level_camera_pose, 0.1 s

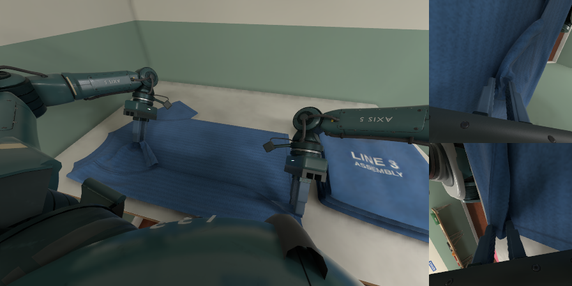R 198 354 131, -19 65 -74, 15 76 63, 18. L -266 351 363, -16 75 -65, -17 -67 -73, 18. Base. Head 24 46. Camera 389, 0 72 70, 100 0 0
R549588283481565426515576563018 L434588341484575435483433427018 B500500500 E500500

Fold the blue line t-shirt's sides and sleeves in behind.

R550588284481565426515576563021 L434587342484575435483433427021
